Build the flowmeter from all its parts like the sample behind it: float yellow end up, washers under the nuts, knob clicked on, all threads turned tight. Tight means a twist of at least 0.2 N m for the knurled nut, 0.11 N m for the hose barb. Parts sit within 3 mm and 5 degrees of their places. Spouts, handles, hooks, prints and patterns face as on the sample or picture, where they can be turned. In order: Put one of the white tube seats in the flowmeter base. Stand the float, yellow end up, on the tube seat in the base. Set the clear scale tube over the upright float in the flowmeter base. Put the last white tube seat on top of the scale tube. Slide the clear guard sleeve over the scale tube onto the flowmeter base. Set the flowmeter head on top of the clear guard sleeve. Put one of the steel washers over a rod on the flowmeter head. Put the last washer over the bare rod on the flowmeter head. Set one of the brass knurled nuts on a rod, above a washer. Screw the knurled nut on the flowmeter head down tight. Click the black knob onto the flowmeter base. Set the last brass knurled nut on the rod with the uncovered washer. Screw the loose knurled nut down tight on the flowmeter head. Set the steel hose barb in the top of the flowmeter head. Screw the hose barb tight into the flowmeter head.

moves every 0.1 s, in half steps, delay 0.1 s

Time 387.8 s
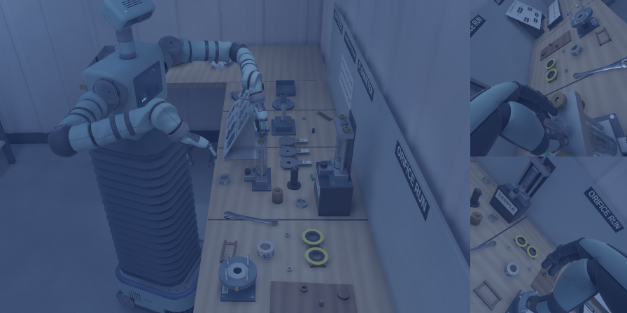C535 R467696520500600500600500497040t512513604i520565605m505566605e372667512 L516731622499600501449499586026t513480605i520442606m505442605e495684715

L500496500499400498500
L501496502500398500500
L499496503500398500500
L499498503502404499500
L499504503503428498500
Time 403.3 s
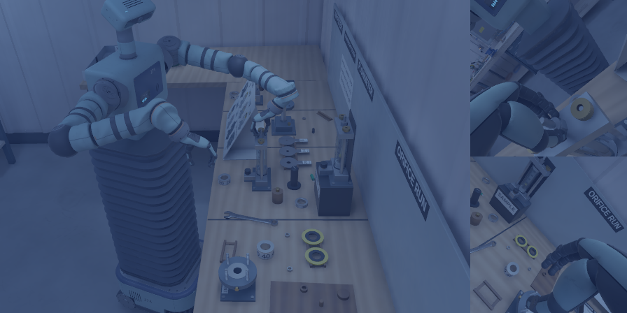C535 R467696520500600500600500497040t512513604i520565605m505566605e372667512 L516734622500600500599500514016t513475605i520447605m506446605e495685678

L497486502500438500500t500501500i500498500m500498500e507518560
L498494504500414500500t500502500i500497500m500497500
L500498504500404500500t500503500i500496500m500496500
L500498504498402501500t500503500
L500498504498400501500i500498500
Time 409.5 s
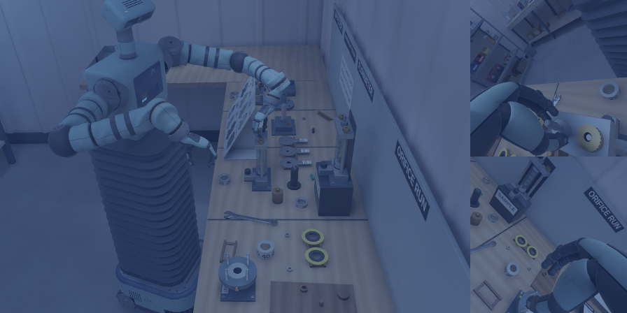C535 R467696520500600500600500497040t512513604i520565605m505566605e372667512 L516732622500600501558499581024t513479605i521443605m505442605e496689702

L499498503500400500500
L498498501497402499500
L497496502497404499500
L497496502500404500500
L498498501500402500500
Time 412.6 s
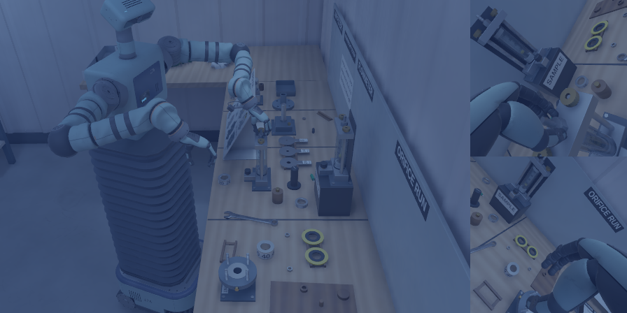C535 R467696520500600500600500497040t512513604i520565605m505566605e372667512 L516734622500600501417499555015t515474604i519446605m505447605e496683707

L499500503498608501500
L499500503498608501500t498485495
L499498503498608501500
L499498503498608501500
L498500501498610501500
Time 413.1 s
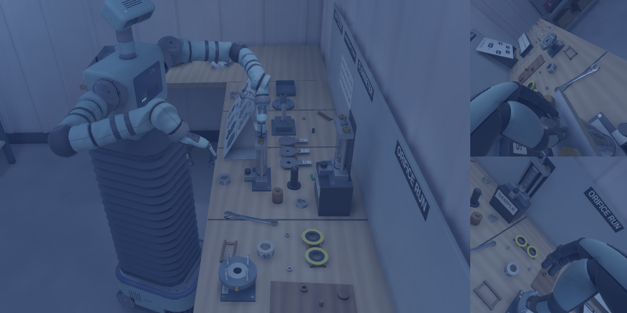C535 R467696520500600500600500497040t512513604i520565605m505566605e372667512 L516734622500600502504498600015t515473604i519446605m504446605e495684714

L498500501498610501500
L498498501499608503500t497486495
L497498502499608503500
L496498500500608500500
L496498500500602500500
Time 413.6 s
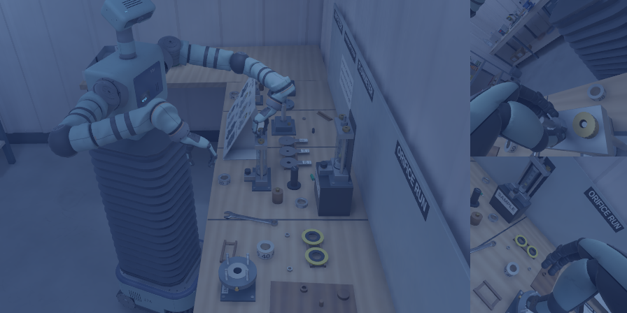C535 R467696520500600500600500497040t512513604i520565605m505566605e372667512 L516734622500600500587501548015t513474604i519447605m504446605e496687693

L496498500500564500500
L496498500502522499500
hold
hold
Lt497489497i500504499m500506498
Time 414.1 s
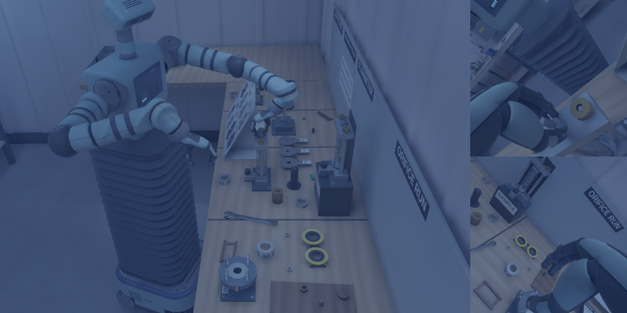C535 R467696520500600500600500497040t512513604i520565605m505566605e372667512 L516734622500600500599500512014t514474604i519447605m504447605e495685678

L497498502500496500500t499496499i500501500m500502499
L497496502500482500500t500501500i500499500m500499500
L497492502500464500500t500501500i500498500
L497492502500438500500t500501500i500498500m500498500
L498496504500414500500t500501500i500497500m500497500e508510590
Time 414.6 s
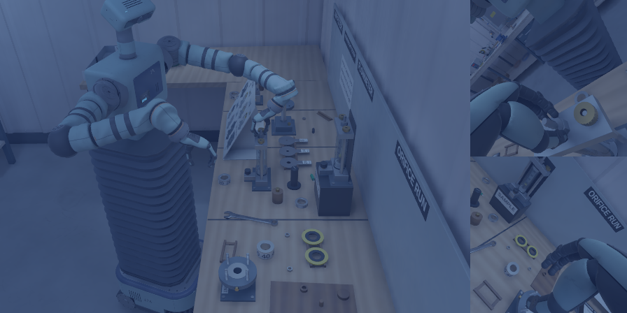C535 R467696520500600500600500497040t512513604i520565605m505566605e372667512 L516733621500600501595500532018t514477605i520446605m504446605e495686682

L499496505497402499500t500502499m500497500
L499496505497400499500i500499500
L499496503498400501500t500502500m500498500
L498498501498400501500t499501500i500499500
L498498501500400500500m501499500
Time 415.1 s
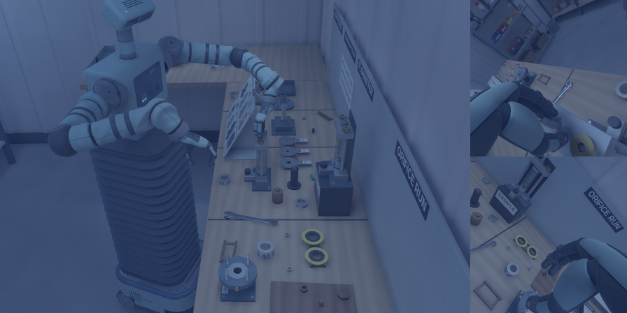C535 R467696521500600500600500497040t512513604i520565605m505566605e372667512 L516733622500600501531499595023t514479604i520443605m504443605e496687707

L498498501500400500500t499501500m501499500
L498496501497402499500
L498496501497402499500i500499500
L499496503498400501500
L501496502499398498500
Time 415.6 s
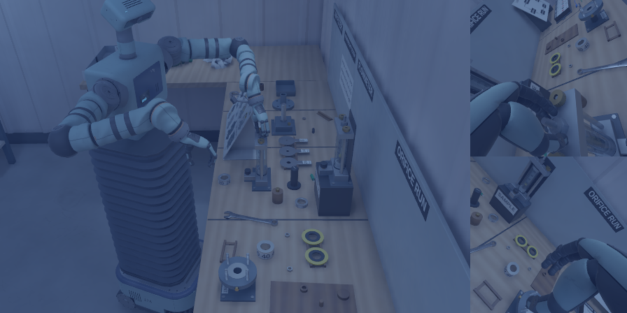C535 R467696520500600500600500497040t512513604i520565605m505566605e372667512 L516733622499600501441499581026t513480604i520442605m505441605e495679715

L501498502501398497500
L501496502502398499500
L499496503502400499500
L499498503502404499500
L499504503502426499500
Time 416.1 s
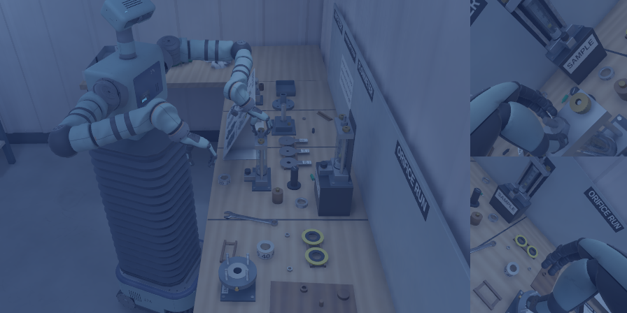C535 R467696520500600500600500497040t512513604i520565605m505566605e372667512 L516733622499600499400499498026t513480604i520441605m505441605e498677698

L499508503502452499500
L499506503502476499500
hold
hold
hold
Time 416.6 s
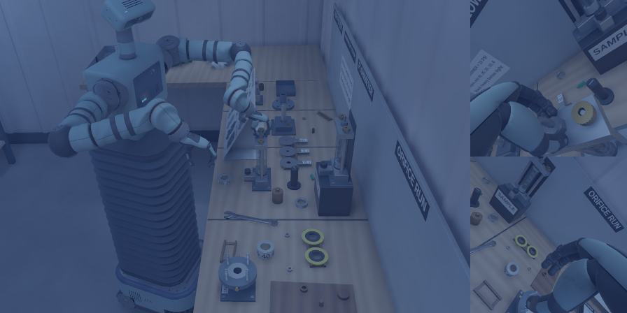C535 R467696520500600500600500497040t512513604i520565605m505566605e372667512 L516735622500600500405500468026t513480604i520441605m505441605e497674687

Lt500498500i500501500m500503500
Lt500496500i500503500m500505500
Lm500505500
Lt499496500i500503500m500505500
Lt499501500i500503500m500505500
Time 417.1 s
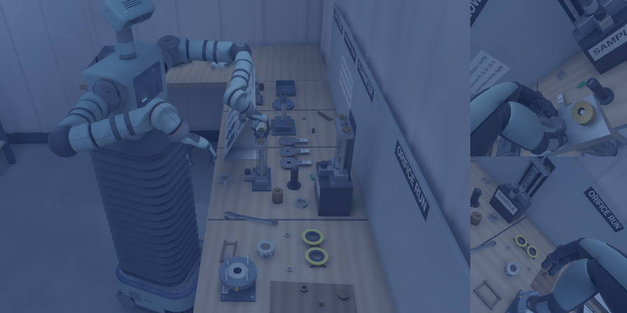C535 R467696520500600500600500497040t512513604i520565605m505566605e372667512 L516735621500600500405500468019t513477604i520444605m505446606e497674687

Li500503500m500500499
Lt500496499i500501500m500503499
Lt501484496i499504499m500507497
Lt502476492i499508497m499511495
Lt502481494i499507498m499509496
L498496504500504500500i499508498m499510496
L499496505500528500500t502480493i499508497m500512495
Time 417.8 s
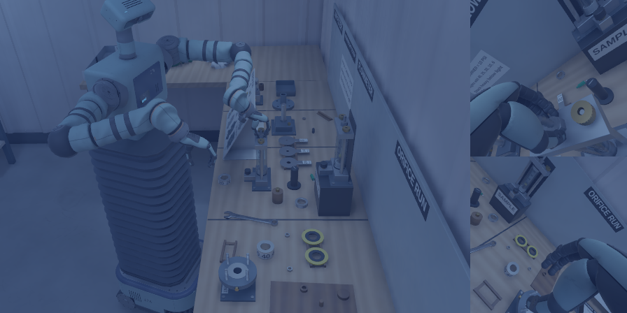C535 R467696520500600500600500497040t512513604i520565605m505566605e372667512 L516735621500600500405500468016t513475604i520446605m505447605e497674687

L500498504500554500500t502478492i499510497m500513495
L500498504500564500500t501475490i498510496m500514494
L499498503498566501500
L499498503498566501500t497475490m499512494e496512558
L498498501500562500500i499510497
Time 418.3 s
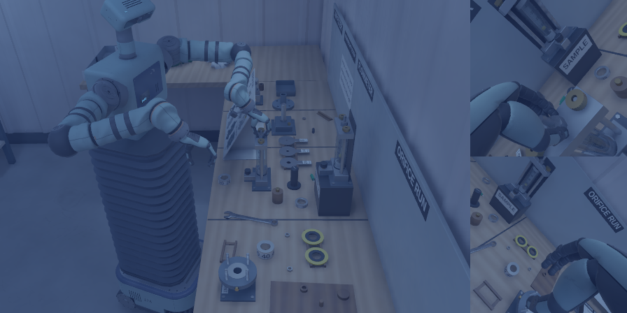C535 R467696521500600500600500497040t512513604i520565605m505566605e372667512 L516735622500600500402500520014t518474604i519447604m506449605e498679699

L498498501499540498500
L498496501t493477490
hold
Lt491478490i499511496
L500496500500504500500
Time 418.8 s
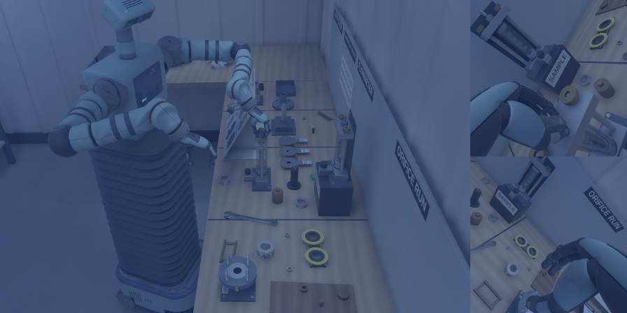C535 R467696520500600500600500497040t512513604i520565605m505566605e372667512 L516735622501600500409501542013t520473604i520446605m504449605e497680706

L500496500500520500500t490478490
L498496501498532501500
L498496501498524501500t489477490i498510497
L498496501500510500500
Lt488477490
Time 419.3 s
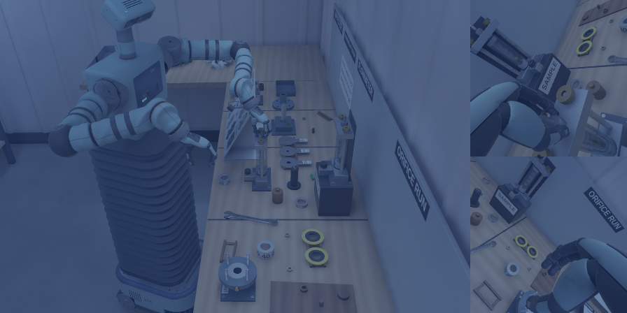C535 R467696520500600500600500497040t512513604i520565605m505566605e372667512 L516735622500600500417500556013t520473604i520447605m504449605e496680709

hold
L500496500498504501500t487477489
L498496501498522501500
L498496501500536500500
L498496501500526500500
